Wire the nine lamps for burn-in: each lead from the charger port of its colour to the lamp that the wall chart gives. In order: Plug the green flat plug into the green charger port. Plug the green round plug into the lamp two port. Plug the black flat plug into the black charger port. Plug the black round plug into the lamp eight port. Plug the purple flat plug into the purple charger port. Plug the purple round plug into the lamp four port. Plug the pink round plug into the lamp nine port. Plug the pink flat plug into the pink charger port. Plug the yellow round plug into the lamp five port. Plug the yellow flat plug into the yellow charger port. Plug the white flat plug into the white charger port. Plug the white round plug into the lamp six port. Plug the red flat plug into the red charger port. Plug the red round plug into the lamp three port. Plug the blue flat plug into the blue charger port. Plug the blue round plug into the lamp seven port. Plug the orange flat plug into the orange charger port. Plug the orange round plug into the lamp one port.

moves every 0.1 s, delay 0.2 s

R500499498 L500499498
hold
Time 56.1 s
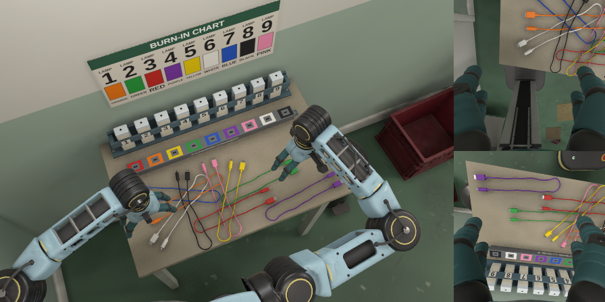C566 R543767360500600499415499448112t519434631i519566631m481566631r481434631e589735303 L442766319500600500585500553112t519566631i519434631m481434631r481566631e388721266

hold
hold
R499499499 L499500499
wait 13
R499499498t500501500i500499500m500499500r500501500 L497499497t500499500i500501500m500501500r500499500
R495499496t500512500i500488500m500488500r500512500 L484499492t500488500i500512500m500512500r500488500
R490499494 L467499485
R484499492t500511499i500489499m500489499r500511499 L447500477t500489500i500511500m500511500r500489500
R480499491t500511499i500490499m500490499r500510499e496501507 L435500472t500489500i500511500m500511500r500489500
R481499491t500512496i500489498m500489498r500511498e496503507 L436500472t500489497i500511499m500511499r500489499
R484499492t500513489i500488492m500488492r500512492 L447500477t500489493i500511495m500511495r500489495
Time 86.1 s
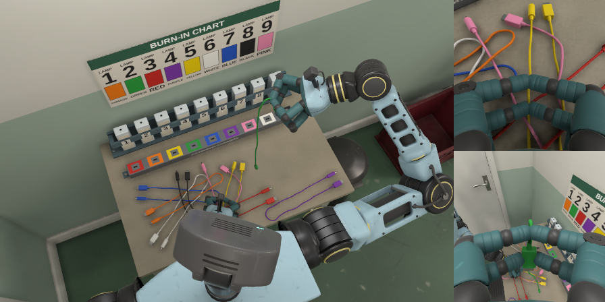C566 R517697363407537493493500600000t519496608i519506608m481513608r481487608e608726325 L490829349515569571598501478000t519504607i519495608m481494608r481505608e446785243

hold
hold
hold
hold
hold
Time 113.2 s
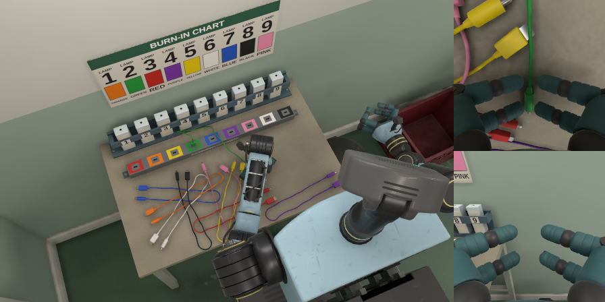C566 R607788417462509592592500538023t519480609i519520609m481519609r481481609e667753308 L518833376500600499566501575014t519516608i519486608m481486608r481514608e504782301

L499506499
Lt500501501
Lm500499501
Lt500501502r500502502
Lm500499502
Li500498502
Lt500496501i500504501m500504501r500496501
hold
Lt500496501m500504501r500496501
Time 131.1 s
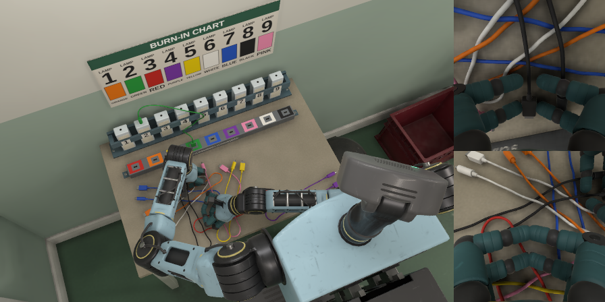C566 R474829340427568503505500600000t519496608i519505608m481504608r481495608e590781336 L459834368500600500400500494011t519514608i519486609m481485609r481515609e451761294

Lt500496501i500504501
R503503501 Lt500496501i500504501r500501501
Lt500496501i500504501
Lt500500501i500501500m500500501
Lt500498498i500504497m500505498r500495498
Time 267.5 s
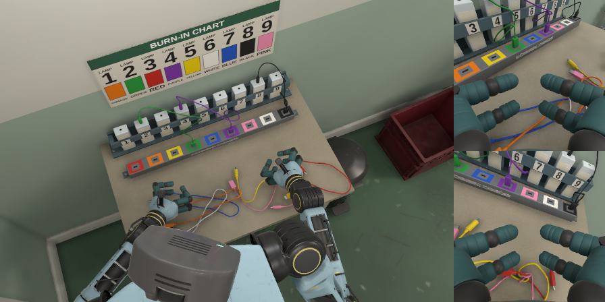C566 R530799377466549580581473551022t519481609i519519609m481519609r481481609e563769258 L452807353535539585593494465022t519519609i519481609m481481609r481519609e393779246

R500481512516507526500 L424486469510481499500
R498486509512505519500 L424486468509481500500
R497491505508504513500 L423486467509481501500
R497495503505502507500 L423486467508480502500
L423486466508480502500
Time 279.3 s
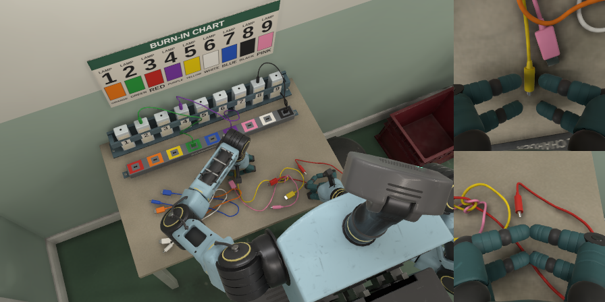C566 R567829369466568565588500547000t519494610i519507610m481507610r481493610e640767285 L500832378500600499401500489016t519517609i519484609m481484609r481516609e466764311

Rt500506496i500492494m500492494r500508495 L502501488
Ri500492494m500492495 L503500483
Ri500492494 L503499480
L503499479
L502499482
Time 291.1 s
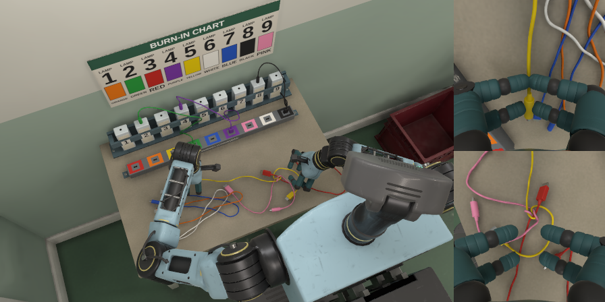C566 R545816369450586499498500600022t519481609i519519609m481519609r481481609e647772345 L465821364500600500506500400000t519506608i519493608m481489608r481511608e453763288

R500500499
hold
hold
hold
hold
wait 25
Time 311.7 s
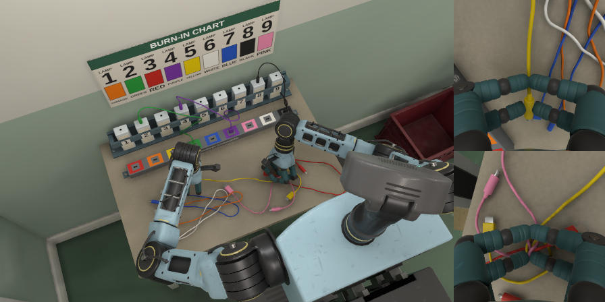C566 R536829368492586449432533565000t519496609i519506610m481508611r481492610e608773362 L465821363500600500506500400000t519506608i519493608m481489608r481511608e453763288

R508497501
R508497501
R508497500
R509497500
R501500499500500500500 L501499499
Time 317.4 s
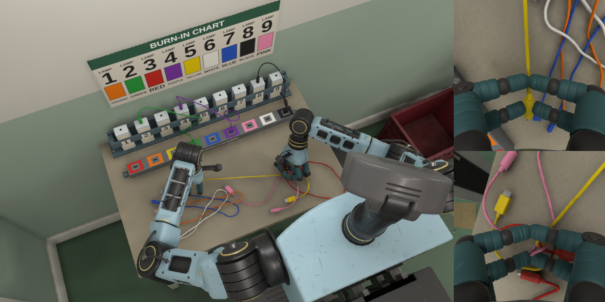C566 R546826369492586449432533565000t519496609i519506610m481507610r481495610e618773362 L466821363500600500506500400000t519505608i519493609m481489608r481511608e454763288

hold
hold
hold
hold
hold
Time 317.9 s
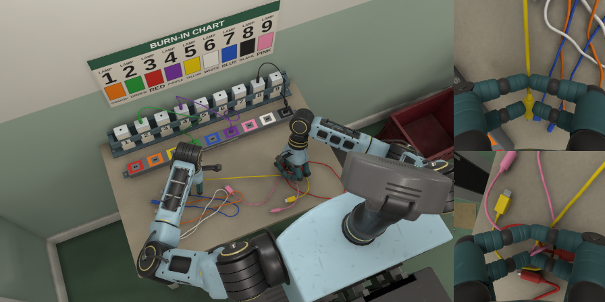C566 R546826369492586449432533565000t519496609i519506610m481507610r481495610e618773362 L466821363500600500506500400000t519505608i519493609m481489608r481511608e454763288

hold
hold
hold
hold
hold
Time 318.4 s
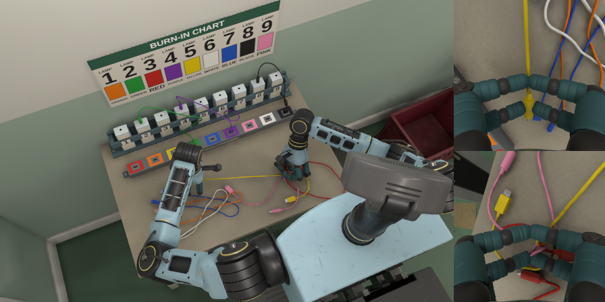C566 R546826369492586449432533565000t519496609i519506610m481507610r481495610e618773362 L466821363500600500506500400000t519505608i519493609m481489608r481511608e454763288

hold
hold
hold
hold
hold
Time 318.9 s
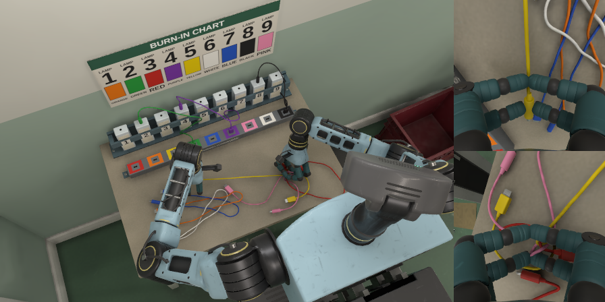C566 R546826369492586449432533565000t519496609i519506610m481507610r481495610e618773362 L466821363500600500506500400000t519505608i519493609m481489608r481511608e453763288

hold
hold
hold
hold
hold
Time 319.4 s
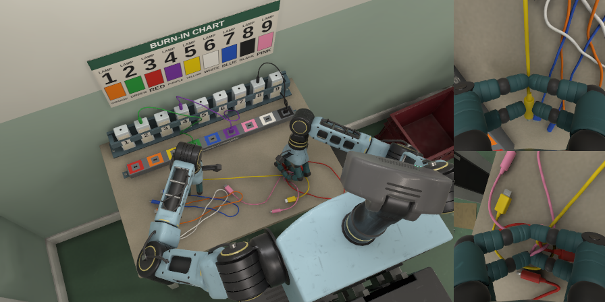C566 R546826369492586449432533565000t519496609i519506610m481507610r481495610e618773362 L466821363500600500506500400000t519505608i519493609m481489608r481511608e453763288

hold
hold
hold
hold
hold
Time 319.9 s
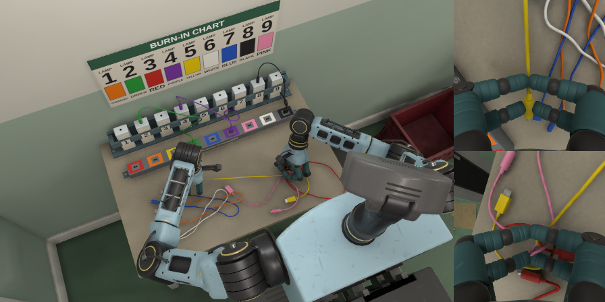C566 R546826369492586449432533565000t519496609i519506610m481507610r481495610e618773362 L466821363500600500506500400000t519505608i519493609m481489608r481511608e453763288

hold
hold
hold
hold
hold
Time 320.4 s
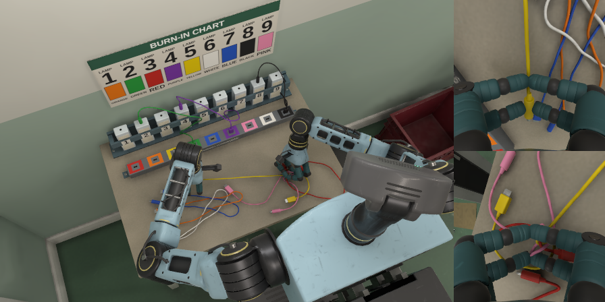C566 R546826369492586449432533565000t519496609i519506610m481507610r481495610e618773362 L466821363500600500506500400000t519505608i519493609m481489608r481511608e453763288

hold
hold
hold
hold
hold
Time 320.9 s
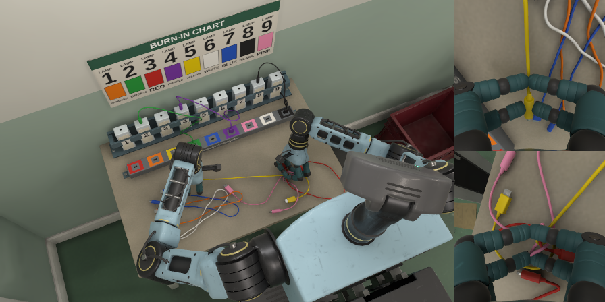C566 R546826369492586449432533565000t519496609i519506610m481507610r481495610e618773362 L466821363500600500506500400000t519505608i519493609m481489608r481511608e453763288

hold
hold
hold
hold
hold
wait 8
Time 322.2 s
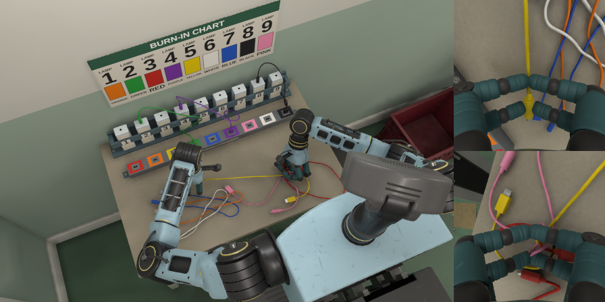C566 R546826369492586449432533565000t519496609i519506610m481507610r481495610e618773362 L466821363500600500506500400000t519505608i519493609m481489608r481511608e453763288

hold
hold
hold
hold
hold
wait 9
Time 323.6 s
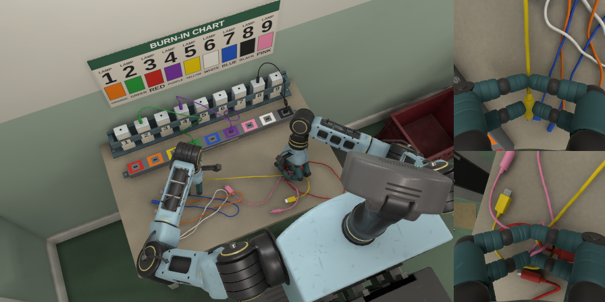C566 R546826369492586449432533565000t519496609i519506610m481507610r481495610e618773362 L466821363500600500506500400000t519505608i519493609m481489608r481511608e453763288

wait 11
Li500508494
hold
hold
hold
hold
hold
hold
hold
hold
hold
hold
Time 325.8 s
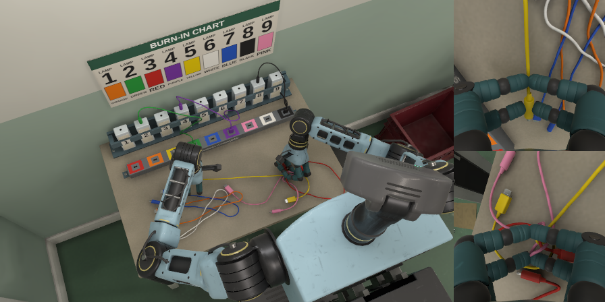C566 R546826369492586449432533565000t519496609i519506610m481507610r481495609e618773362 L466821363500600500506500400000t519505608i519493609m481489608r481511608e453763288

hold
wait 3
R503499500
R504499500
R506499500
R507499500
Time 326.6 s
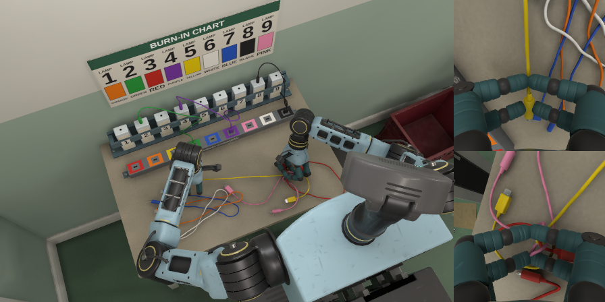C566 R546826369492586449432533565000t519496609i519506610m481507610r481495609e618773362 L466821363500600500506500400000t519505608i519493609m481489608r481511608e453763288

R509499501
R509499501
R510499501
R510498501
R510498501
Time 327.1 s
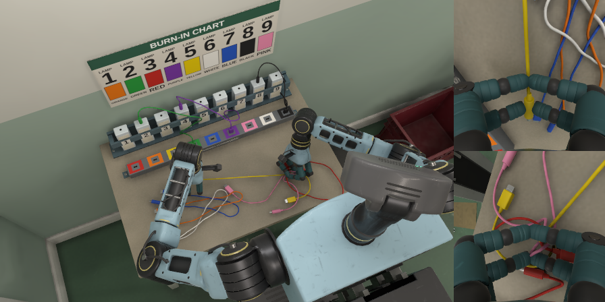C566 R548826370492586449432533565000t519496609i519506610m481507610r481495609e620773362 L466821363500600500506500400000t519505608i519493609m481489608r481511608e454763288

R510498502
R499500499 L501499499
hold
hold
hold
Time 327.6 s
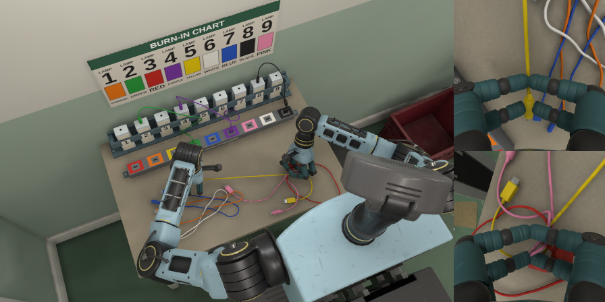C566 R550825370492586449432533565000t519496609i519506610m481507610r481495609e622773362 L466821363500600500506500400000t519505608i519493609m481489608r481511608e454763288

hold
hold
hold
hold
hold
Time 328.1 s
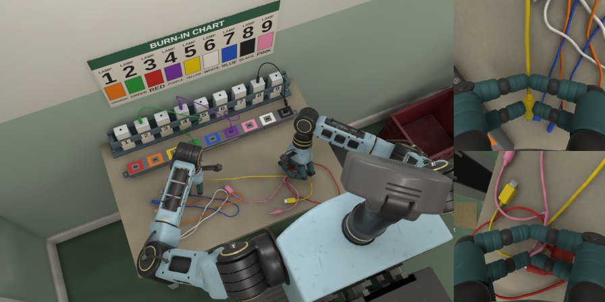C566 R549825370492586449432533565000t519496609i519506610m481507610r481495609e621773362 L466821363500600500506500400000t519505608i519493609m481489608r481511608e454763288

hold
hold
hold
hold
hold
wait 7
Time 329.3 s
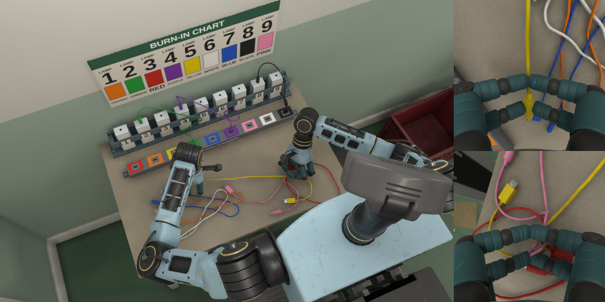C566 R549825370492586449432533565000t519496609i519506610m481507610r481495609e621773362 L466821363500600500506500400000t519505608i519493609m481489608r481511608e454763288

hold
hold
hold
hold
hold
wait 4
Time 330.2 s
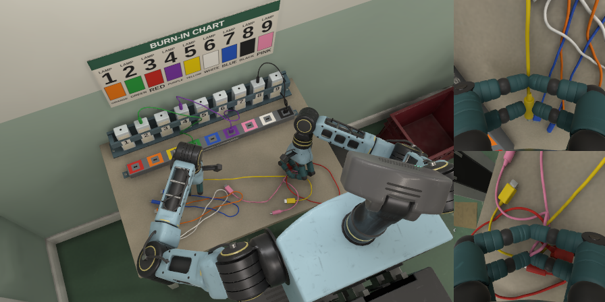C566 R549825370492586449432533565000t519496609i519506610m481507610r481495609e621773362 L466821363500600500506500400000t519505608i519493609m481489608r481511608e454763288

hold
hold
hold
hold
hold
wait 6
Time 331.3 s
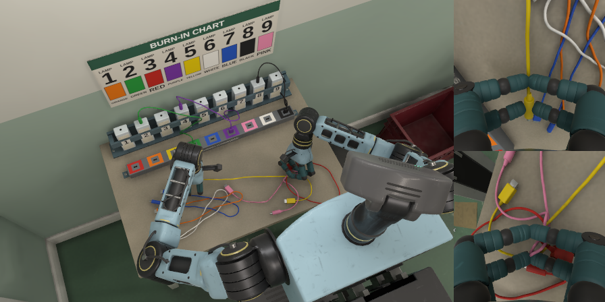C566 R549825370492586449432533565000t519496609i519506610m481507610r481495609e621773362 L466821363500600500506500400000t519505608i519493609m481489608r481511608e454763288

hold
hold
hold
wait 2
R502500500
R503500500
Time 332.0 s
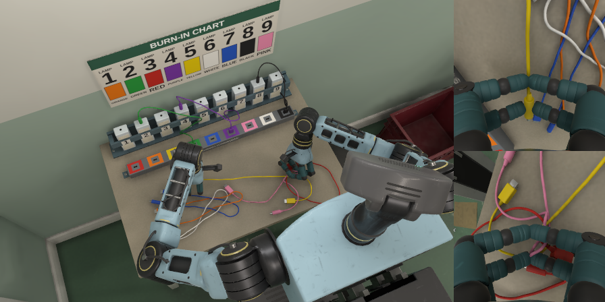C566 R549825370492586449432533565000t519496609i519506610m481507610r481495609e621773362 L466821363500600500506500400000t519505608i519493609m481489608r481511608e454763288

R505499501
R506498501
R507498501
R508498501
R508498501
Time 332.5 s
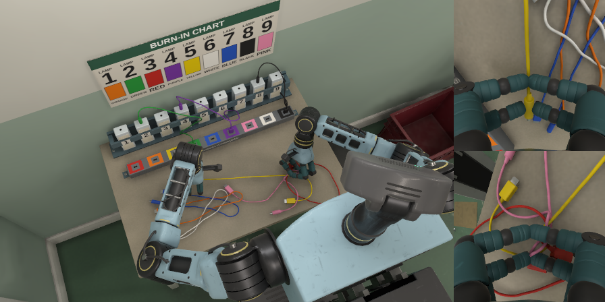C566 R550825370492586449432533565000t519496609i519506610m481507610r481495609e622773362 L467821363500600500506500400000t519505608i519493609m481489608r481511608e454763288

R509498501
R509498501
R509499501
R509498501
R509498501
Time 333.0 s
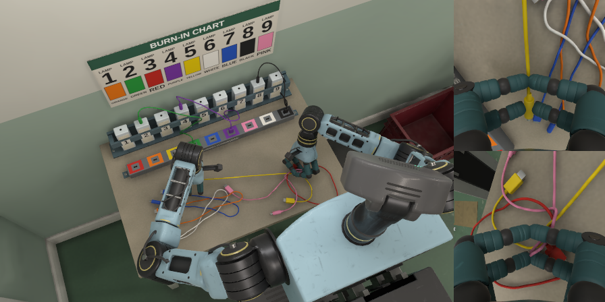C566 R553824371492586449432533565000t519496609i519506610m481507610r481495609e624772362 L467821363500600500506500400000t519505608i519493609m481489608r481511608e454763288

R509498501
R509498501
R509498501
R509498502
R509498502
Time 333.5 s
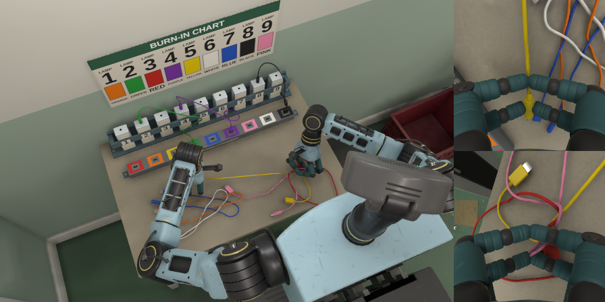C566 R556824372492586449432533565000t519496609i519506610m481507610r481495609e627772362 L467821363500600500506500400000t519505608i519493609m481489608r481511608e454763288

R509499501
R508499501
R507499500
R505499500
hold
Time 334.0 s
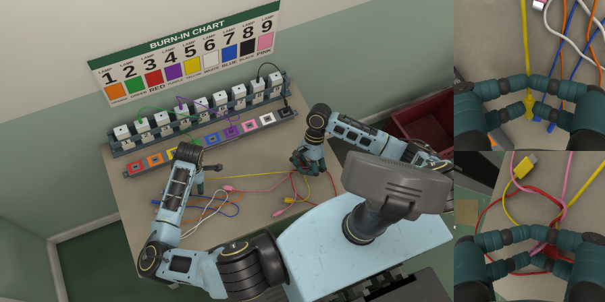C566 R559823373492586449432533565000t519496609i519506610m481507610r481495609e629771362 L467821363500600500506500400000t519505608i519493609m481489608r481511608e454763288

hold
hold
hold
hold
hold
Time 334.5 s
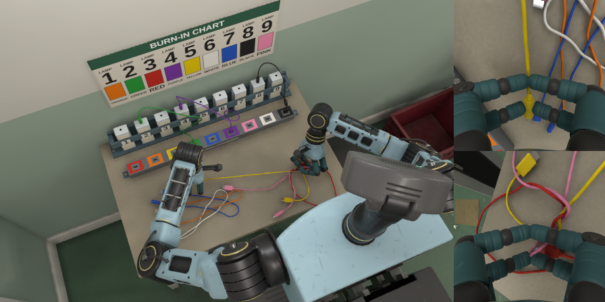C566 R559823373492586449432533565000t519496609i519506610m481507610r481495609e630771362 L467821363500600500506500400000t519505608i519493609m481489608r481511608e454763288

hold
hold
hold
hold
hold
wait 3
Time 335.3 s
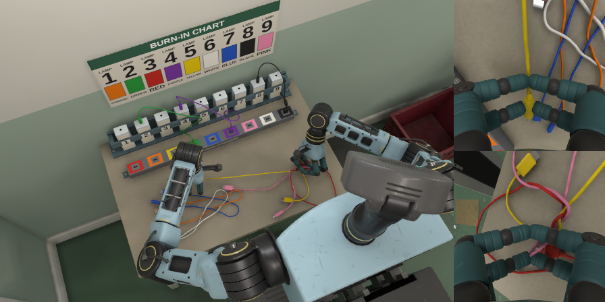C566 R559823373492586449432533565000t519496609i519506610m481507610r481495609e630771362 L467821363500600500506500400000t519505608i519493609m481489608r481511608e454763288

hold
hold
hold
hold
hold
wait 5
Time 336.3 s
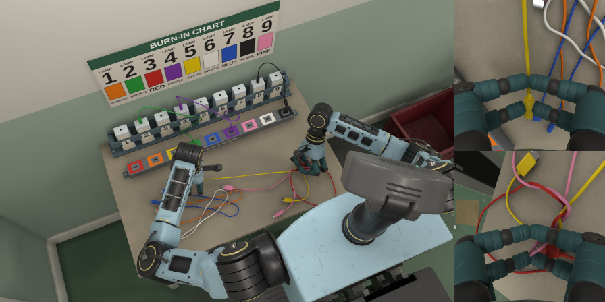C566 R559823373492586449432533565000t519496609i519506610m481507610r481495609e630771362 L467821363500600500506500400000t519505608i519493609m481489608r481511608e454763288

hold
hold
hold
hold
hold
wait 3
